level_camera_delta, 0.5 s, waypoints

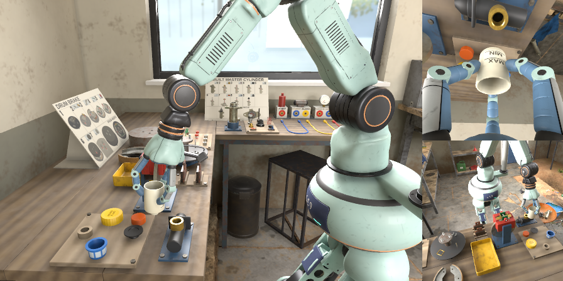R -138 345 623, -28 96 -6, -32 -15 -93, 42, tips 0 -29 146, 26 15 146, -25 15 145. Base. Camera 486, 0 32 95, 100 0 0

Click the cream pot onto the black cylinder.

R542500498500500497485t500532483i461476471m537478474 B500500500
